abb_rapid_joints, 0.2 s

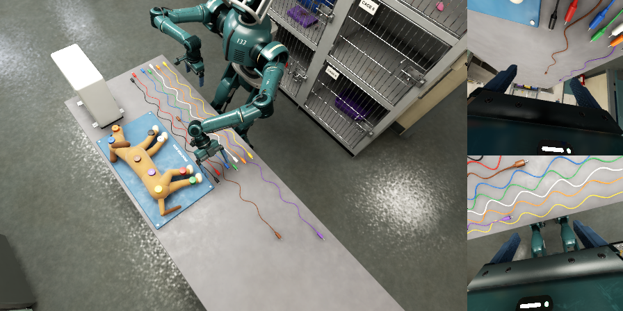R joints 97 19 -80 110 -79 100 -86, 355 -16 203, 1 -1 -100, -3 -100 1, 107. L joints 102 39 -117 70 -113 99 -61, 565 439 146, -1 71 -70, -100 0 1, 107. Torso joints 400. Base. Camera 894 831 1266, -34 -31 -89, -77 64 7
T_ROB_R: MoveAbsJ [97.5,18.6,-79.7,109.7,-79.5,100.1,-85.9], vmax, fine, tool0;
T_ROB_R: g_MoveTo 106.7;
T_ROB_L: MoveAbsJ [102.4,38.6,-116.9,70.3,-113.3,98.8,-60.6], vmax, fine, tool0;
T_ROB_L: g_MoveTo 106.7;
Set_torso [400.5];
Set_base [0.0,0.0,0.0];

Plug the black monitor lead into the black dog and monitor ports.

T_ROB_R: MoveAbsJ [101.1,22.9,-84.5,110.3,-80.5,99.6,-82.8], vmax, fine, tool0;
T_ROB_R: g_MoveTo 66.7;
T_ROB_L: MoveAbsJ [101.8,38.4,-117.0,69.9,-113.5,98.2,-60.4], vmax, fine, tool0;
T_ROB_L: g_MoveTo 66.7;
Set_base [0.1,0.0,0.0];
